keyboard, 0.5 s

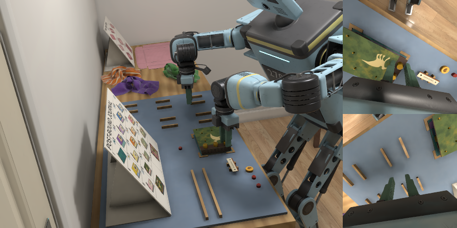R 16 659 1460, 0 100 0, -10 0 -99, 29. L 133 712 1182, -1 100 0, 40 0 -92, 26. Base. Camera 763, -4 44 90, 100 9 0

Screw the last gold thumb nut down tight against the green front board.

L> a14 r17 s2 q28
